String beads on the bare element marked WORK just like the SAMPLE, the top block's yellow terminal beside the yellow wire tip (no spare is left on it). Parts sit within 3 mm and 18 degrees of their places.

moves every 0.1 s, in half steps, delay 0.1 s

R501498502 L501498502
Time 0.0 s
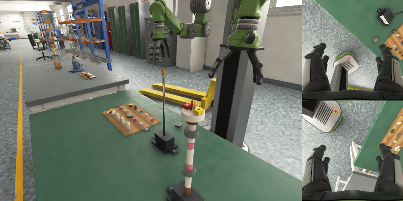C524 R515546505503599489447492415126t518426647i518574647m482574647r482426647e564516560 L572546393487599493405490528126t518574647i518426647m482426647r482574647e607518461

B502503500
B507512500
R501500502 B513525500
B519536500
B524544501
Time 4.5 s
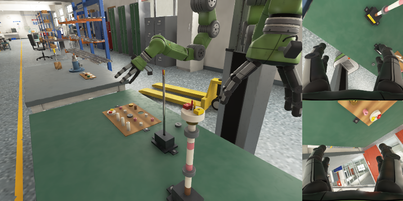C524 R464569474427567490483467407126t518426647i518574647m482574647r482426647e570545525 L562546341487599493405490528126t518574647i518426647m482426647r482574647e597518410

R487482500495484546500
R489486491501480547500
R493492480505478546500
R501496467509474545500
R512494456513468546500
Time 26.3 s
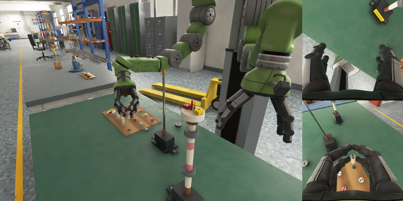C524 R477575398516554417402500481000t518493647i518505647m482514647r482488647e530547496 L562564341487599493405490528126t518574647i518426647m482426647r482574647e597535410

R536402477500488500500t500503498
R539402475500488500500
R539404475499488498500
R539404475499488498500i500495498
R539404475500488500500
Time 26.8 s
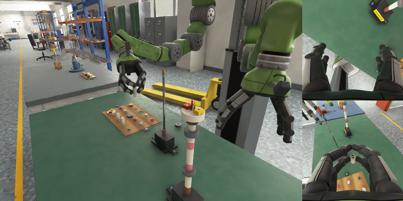C524 R487549391525553419404500471000t518492646i518505647m482514647r482488647e529538490 L562564341487599493405490528126t518574647i518426647m482426647r482574647e597535410

R540404476500488500500
R540406476500488500500
R543408474500488500500
R548416470500488500500
R552438466500490500500t500503499
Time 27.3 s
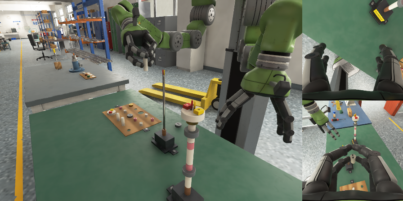C524 R498524383533554423408500460000t518492646i518505647m482514647r482488647e528523482 L562564341487599493405490528126t518574647i518426647m482426647r482574647e597535410

R555464466499490498500i500496498
R548494473
R533514480498496501500
R519520492
R507514499
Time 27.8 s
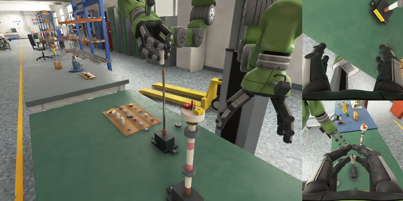C524 R510520375539554425411500454000t518492647i518505647m482514647r482488647e531518476 L562564341487599493405490528126t518574647i518426647m482426647r482574647e597535410

hold
hold
hold
R504504505500502500500
R504508505500504500500
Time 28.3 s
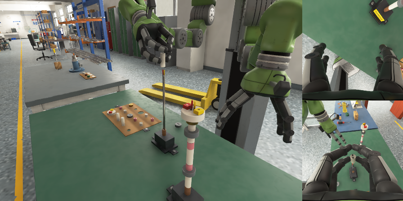C524 R510522375538554425411500455000t518492647i518505647m482514647r482488647e532519476 L562564341487599493405490528126t518574647i518426647m482426647r482574647e597535410

R503508503500504500500t500502499
R501506504
R501508504
R501510504t500503498
R501524502
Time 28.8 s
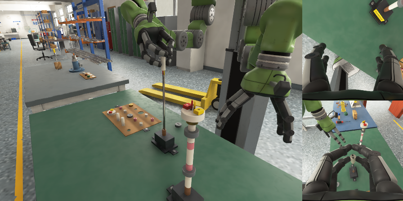C524 R510525375537554424410500456000t518492647i518505647m482514647r482488647e533522477 L562564341487599493405490528126t518574647i518426647m482426647r482574647e597535410

R501540502
R503558503t500502499i500497498
R501572504
R501590504
R503598503
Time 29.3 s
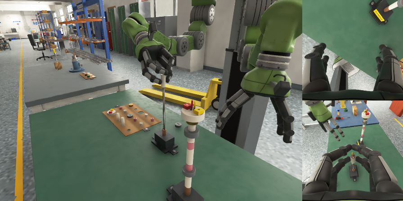C524 R510540375537554424410500456000t518492646i518505646m482514647r482488647e535529479 L562564341487599493405490528126t518574647i518426647m482426647r482574647e597535410

R503602503
R501602502
R500594503
R501580504
R501564504
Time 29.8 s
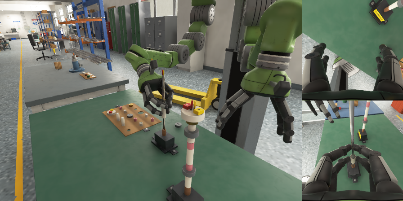C524 R510567375537554424410500456000t518492646i518505646m482514647r482488647e537539482 L562564341487599493405490528126t518574647i518426647m482426647r482574647e597535410

R503546503
R501526502
R501512502
hold
hold
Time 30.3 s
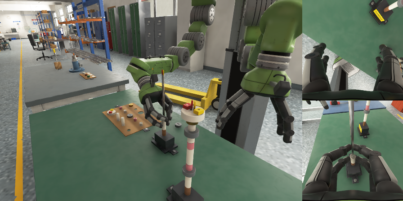C524 R511576375537554424410500456000t518492646i518505646m482514647r482488647e537542482 L562564341487599493405490528126t518574647i518426647m482426647r482574647e597535410

hold
Rt500501499i500498499m500495498r500505498
Rt500495500i500506500m500499499r500500499
Rt500488501i500514501m500504500r500494500
Rt500487501i500516501m500506500r500493500
Rt500492500m500506500r500493500
Ri500505500m500503500r500497500
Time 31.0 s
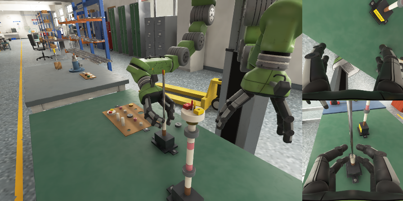C524 R511576375537554424410500456023t518480647i518518647m482518647r482482647e537542482 L562564341487599493405490528126t518574647i518426647m482426647r482574647e597535410

hold
Rt500501500
R498496510
R493494519
R489492533i500499500
R482488547
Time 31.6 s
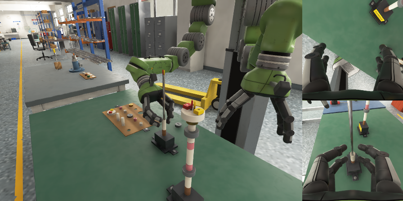C524 R509576378537554424410500456026t518479646i518521647m482520647r482480647e537543483 L562564341487599493405490528126t518574647i518426647m482426647r482574647e597535410

R487492559500502500500t500494501i500505500m500506500r500494500
R505496561500506500500i500507500m500507500r500493500
R529504562502508499500t500495500
R553512562503510500500i500503500
R569520559503512500500
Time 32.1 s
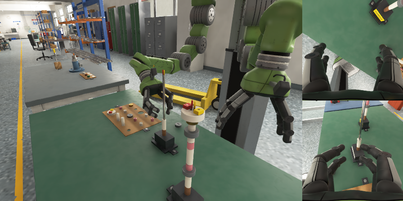C524 R511575393532554423408500462038t518474647i518527647m482526647r482474647e543552495 L562564341487599493405490528126t518574647i518426647m482426647r482574647e597535410

R577526553503512500500e573554564
R568528542500510500500e564544556
R549532532500508500500e548530543
R530530519e529518528
R513526510e513510512
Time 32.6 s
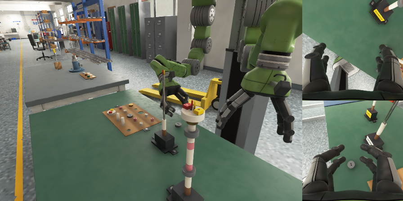C524 R527583405524556421404500471038t518473647i518527647m482527647r482473647e560564511 L562564341487599493405490528126t518574647i518426647m482426647r482574647e597535410

R504516502500500500500e503506503
hold
hold
hold
R501508504e501488502
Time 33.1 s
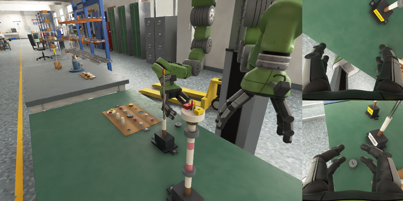C524 R528586405524556421404500471038t518473647i518527647m482527647r482473647e562566512 L562564341487599493405490528126t518574647i518426647m482426647r482574647e597535410

R500520503e503490503
R500530503e501500502
R501534502e501508502
R501528502e501506502
R501524502e501504502
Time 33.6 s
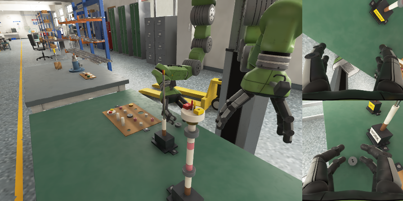C524 R528593405524556421404500471038t518473647i518527647m482527647r482473647e563565513 L562564341487599493405490528126t518574647i518426647m482426647r482574647e597535410

R500518503e500504500
R503510503
R501504502
hold
hold
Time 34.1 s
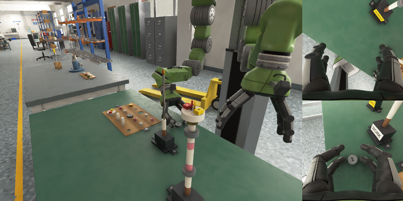C524 R528596405524556420404500471038t518473647i518527647m482527647r482473647e563566513 L562564342487599493405490528126t518574647i518426647m482426647r482574647e597535410

R501502502t500503500i500497500m500497500r500503500
R503500503t500505500i500495500m500495500r500505500
Rt500505500i500495500m500495500
Rt500505500i500495500m500495500r500506500
Rt500505500i500495500m500495500r500506500
R500500503t500505500i500495500m500495500r500506500
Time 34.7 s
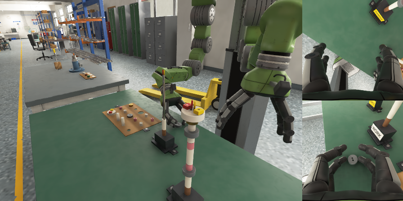C524 R528596405524556421404500471026t518480647i518521647m482521647r482477647e563566513 L562564341487599493405490528126t518574647i518426647m482426647r482574647e597535410

Rt500505500i500494500m500495500r500506499
Rt500505500i500494500m500500499r500502499
R501500502t500505500i500494500m500500499
Rt500505500i500494500
Rt500505500i500494500
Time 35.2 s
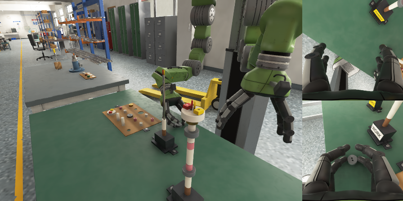C524 R528596405524556421404500471011t518487647i518514647m482520647r482478647e563566513 L562564341487599493405490528126t518574647i518426647m482426647r482574647e597535410

Rt500505500i500494500r500501500
Rt500505500i500494500
Rt500501499i500497498m500497499r500504499
Rt500504498i500493496m500492498r500509497
Rt500503498i500494496
Rt500502499i500497498m500495499r500506498
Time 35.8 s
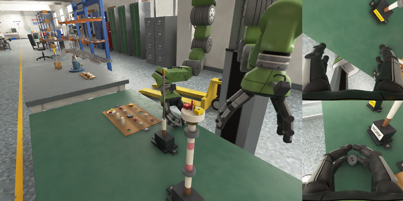C524 R528596405524556421404500471000t518493646i518506646m482519646r482479647e563566513 L562564341487599493405490528126t518574647i518426647m482426647r482574647e597535410

hold
hold
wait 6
R501496502
R501486502
R501470502500500500500
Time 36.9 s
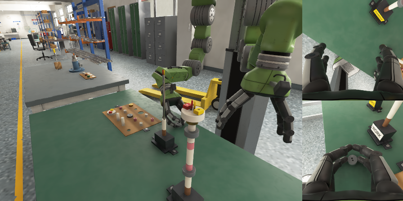C524 R528596405524556421404500471000t518493646i518506646m482519647r482479646e563566513 L562564341487599493405490528126t518574647i518426647m482426647r482574647e597535410

R500448500
R499430498
R496414493
R491404484
R486400478
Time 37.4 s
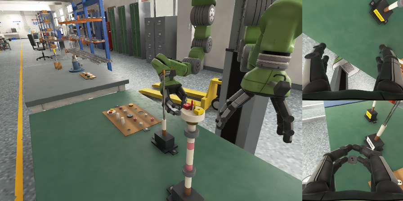C524 R527578403523556421404500472000t518493646i518506646m482519647r482479646e561563511 L562564341487599493405490528126t518574647i518426647m482426647r482574647e597535410

R484402475
R485402473r500505499
R484400472500502500500
R484400472
R484402472
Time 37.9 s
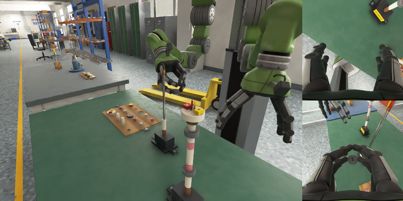C524 R522552396523556421404500472000t518493646i518506646m482519647r482479646e553552500 L562564341487599493405490528126t518574647i518426647m482426647r482574647e597535410

R484402472
R484402472
R480410467
R477418461
R474442454
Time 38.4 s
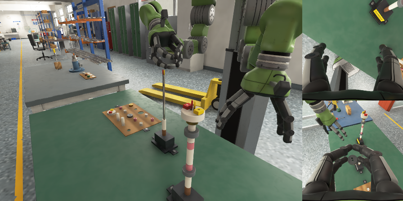C524 R517527386523556421404500472000t518493646i518506646m482519647r482479647e544535488 L562564341487599493405490528126t518574647i518426647m482426647r482574647e597535410

R473470452
R476498460
R482516470
R491520487
R499516498
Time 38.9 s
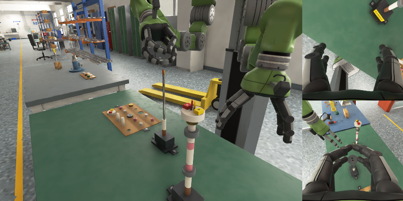C524 R510523375524556421404501472000t518493646i518506646m482519647r482479647e538523479 L562564341487599493405490528126t518574647i518426647m482426647r482574647e597535410

hold
hold
hold
hold
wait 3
R501502502500504500500
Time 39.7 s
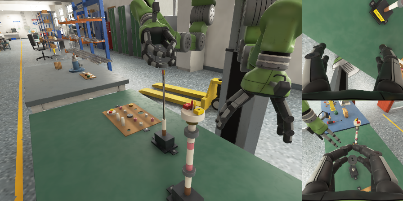C524 R510525375523556421404500472000t518493646i518506646m482519647r482479647e538525479 L562564341487599493405490528126t518574647i518426647m482426647r482574647e597535410

R501508502
R501508502500502500500
R500508503500502500500
R500508503
R503512503
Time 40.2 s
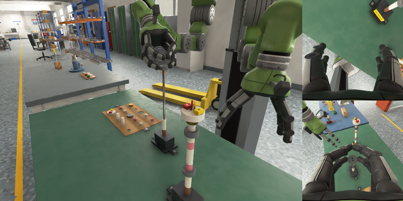C524 R510527375521556420403500475000t518493646i518506646m482519647r482479647e539526480 L562564341487599493405490528126t518574647i518426647m482426647r482574647e597535410

R503524503
R503540503
R501558504
R500572503
R500588503
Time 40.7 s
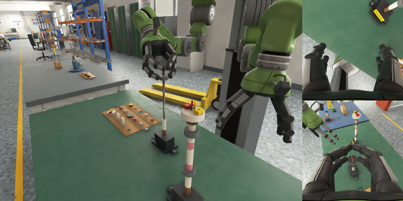C524 R510536375521556420403500475000t518493646i518506646m482519647r482479647e540531481 L562564341487599493405490528126t518574647i518426647m482426647r482574647e597535410

R501598502
R503596503
R503584503
R501570504
R501554504
